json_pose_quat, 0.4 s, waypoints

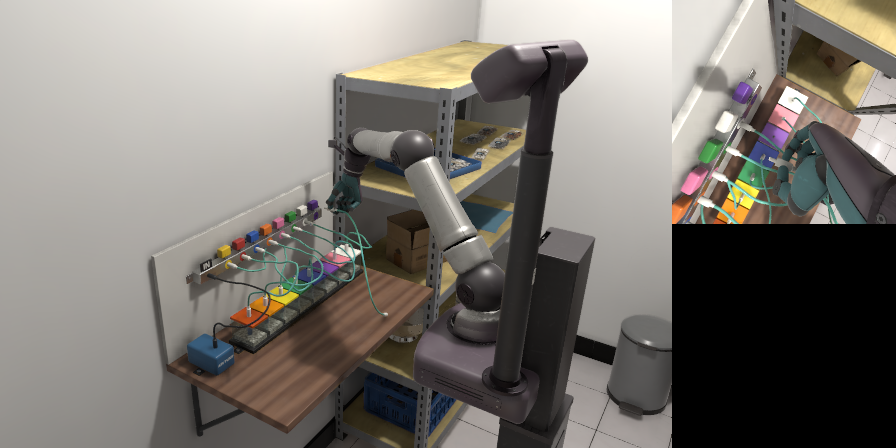R 630 -228 1138, 25 69 -68, 2 -70 -71, 1, tips 18 35 106, 19 55 108, 7 45 62, -10 44 56, -22 42 51. Base. Camera -328 1153 1854, 51 -76 -41, -83 -56 0
{"arm": {"position": [0.630, -0.228, 1.138], "rotation": [0.384, -0.915, 0.041, -0.118], "gripper": 0.001, "thumb": [0.018, 0.035, 0.106], "index": [0.019, 0.055, 0.108], "middle": [0.007, 0.045, 0.062], "ring": [-0.010, 0.044, 0.056], "little": [-0.022, 0.042, 0.051]}, "base": [0.000, 0.000, 0.000]}

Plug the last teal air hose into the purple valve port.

{"arm": {"position": [0.679, -0.293, 1.069], "rotation": [0.384, -0.915, 0.042, -0.120], "gripper": 0.000, "thumb": [0.020, 0.051, 0.097], "index": [0.022, 0.040, 0.098], "ring": [-0.010, 0.043, 0.056]}, "base": [0.000, 0.000, -0.001]}
